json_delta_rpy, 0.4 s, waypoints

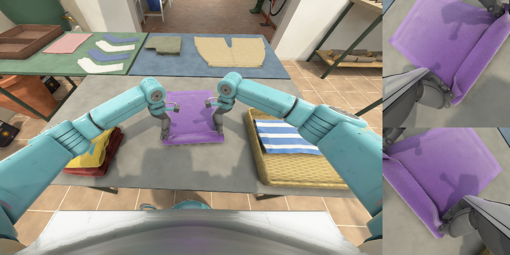R 454 -128 835, -66 -14 -74, 73 15 -67, 0, tips 15 38 125, 22 54 127, 3 48 126. L 429 120 834, -66 8 -75, -74 9 66, 0, tips 24 -46 122, 21 -55 127, 6 -35 118. Base. Head 0 56. Camera 147 0 1330, 56 0 -83, 0 -100 0

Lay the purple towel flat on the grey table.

{"right": {"position": {"x": 2.9, "y": 0.5, "z": 3.5}, "rotation": {"roll": 0.9, "pitch": -4.5, "yaw": 0.0}, "grip": 0.18, "thumb": {"thumb_x": 0.5, "thumb_y": -13.8, "thumb_z": -0.6}, "index": {"index_x": -1.1, "index_y": 15.9, "index_z": -1.0}, "middle": {"middle_x": 1.2, "middle_y": 19.7, "middle_z": -0.6}}, "left": {"position": {"x": 4.1, "y": 0.0, "z": 3.9}, "rotation": {"roll": -0.9, "pitch": -4.4, "yaw": 0.0}, "grip": 0.17, "thumb": {"thumb_x": -8.9, "thumb_y": 21.7, "thumb_z": 2.5}, "index": {"index_x": 0.0, "index_y": -14.1, "index_z": -0.5}, "middle": {"middle_x": -2.1, "middle_y": -32.6, "middle_z": 8.1}}, "base": {"forward": 0.0, "left": -0.2, "turn_left": 0.0}, "head": {"pan": 0.1, "tilt": -0.1}}
